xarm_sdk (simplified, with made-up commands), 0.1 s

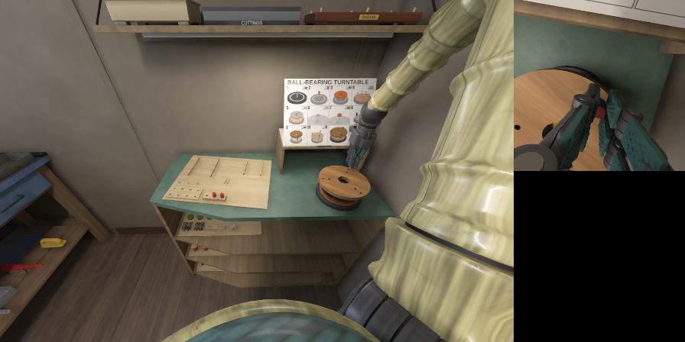R 509 -729 141, 0 1 -100, -56 -83 -1, 11. Camera 126 -40 614, 69 -36 -63, -46 -89 0
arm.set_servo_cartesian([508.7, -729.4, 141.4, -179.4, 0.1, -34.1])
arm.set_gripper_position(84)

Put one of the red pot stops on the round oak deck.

arm.set_servo_cartesian([508.4, -726.1, 134.0, -179.4, 0.0, -34.1])
arm.set_gripper_position(0)
